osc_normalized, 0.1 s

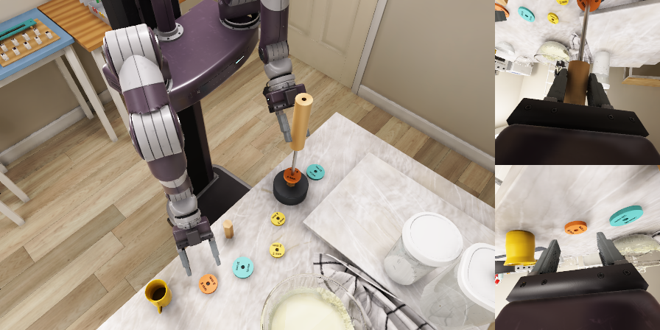R 392 -391 55, 60 -36 -71, 51 86 0, 70. L 419 -22 271, 66 -39 -65, 51 86 0, 39. Base. Camera 697 -547 981, -37 43 -82, 78 63 -2

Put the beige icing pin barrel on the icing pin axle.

[0.000, 0.000, 0.000, 0.000, 0.000, 0.000, -0.49, -0.003, -0.003, -0.138, 0.000, 0.000, 0.000, 1.00, 0.000, 0.000, 0.000]
